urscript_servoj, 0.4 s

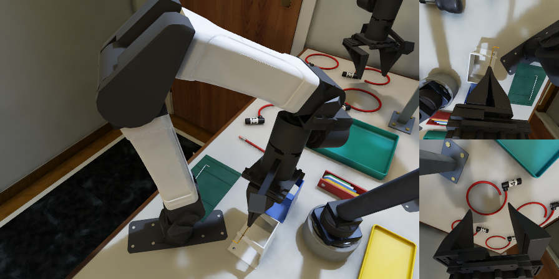R joints 1 28 71 84 91 0, 398 -297 915, -6 -1 -100, -2 100 -1, 75. L joints 84 -11 127 77 79 38, 15 165 886, -21 21 -96, 70 71 0, 0. Camera -213 281 1331, 70 -12 -70, -15 -99 1
servoj([0.0154, 0.4964, 1.2374, 1.4698, 1.5827, -0.0058]) # right
rq_move(0) # right
servoj([1.4678, -0.1846, 2.2221, 1.3358, 1.3818, 0.6643]) # left
rq_move(255) # left

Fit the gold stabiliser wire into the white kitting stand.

servoj([1.4760, -0.1846, 2.2344, 1.3246, 1.3848, 0.6719]) # left
